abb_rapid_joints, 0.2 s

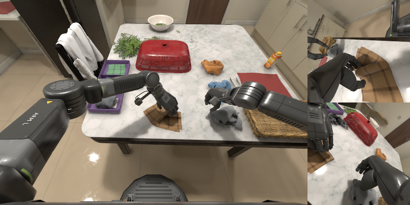R joints 55 66 -72 117 44 -55 48, 450 -269 115, 0 0 -100, 98 20 -1, 25, tips 15 27 124, 21 67 126, 4 67 125, -13 68 122, -28 70 110. L joints 72 9 -94 64 105 -57 -85, 472 -62 40, 23 -3 -97, 57 81 11, 45, tips 15 -17 124, 21 -77 125, 4 -77 125, -13 -77 122, -28 -79 109. Torso joints 319. Base. Head 0 52. Camera 79 -2 642, 60 0 -80, 0 -100 0
T_ROB_R: MoveAbsJ [55.5,66.5,-72.0,116.6,44.2,-55.1,47.5], vmax, fine, tool0;
T_ROB_R: g_MoveTo 25.3;
T_ROB_R: Set_thumb [15.1,26.7,124.3];
T_ROB_R: Set_index [20.8,66.8,125.8];
T_ROB_R: Set_middle [3.9,67.2,125.4];
T_ROB_R: Set_ring [-12.6,67.6,121.9];
T_ROB_R: Set_little [-27.7,69.7,109.6];
T_ROB_L: MoveAbsJ [71.6,9.3,-94.1,64.1,104.6,-56.5,-84.6], vmax, fine, tool0;
T_ROB_L: g_MoveTo 45.5;
T_ROB_L: Set_thumb [14.6,-16.6,124.1];
T_ROB_L: Set_index [20.7,-76.9,125.1];
T_ROB_L: Set_middle [3.7,-77.3,125.5];
T_ROB_L: Set_ring [-12.9,-77.1,121.9];
T_ROB_L: Set_little [-27.7,-79.4,109.4];
Set_torso [318.8];
Set_base [0.0,0.0,0.0];
Set_head [0.0,51.9];

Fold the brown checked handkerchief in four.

T_ROB_R: g_MoveTo 25.5;
T_ROB_R: Set_thumb [14.9,26.4,124.5];
T_ROB_R: Set_index [21.0,66.4,125.8];
T_ROB_R: Set_middle [3.9,67.5,125.4];
T_ROB_R: Set_ring [-12.6,67.1,121.9];
T_ROB_R: Set_little [-27.6,69.3,109.6];
T_ROB_L: MoveAbsJ [71.4,11.4,-94.0,67.3,104.5,-56.4,-84.4], vmax, fine, tool0;
T_ROB_L: g_MoveTo 45.9;
T_ROB_L: Set_thumb [14.8,-16.3,124.1];
T_ROB_L: Set_index [20.7,-76.7,125.0];
T_ROB_L: Set_middle [3.7,-77.6,125.4];
T_ROB_L: Set_ring [-12.8,-77.3,121.9];
T_ROB_L: Set_little [-27.7,-79.7,109.4];
Set_base [0.1,0.1,0.0];
Set_head [-0.1,51.8];
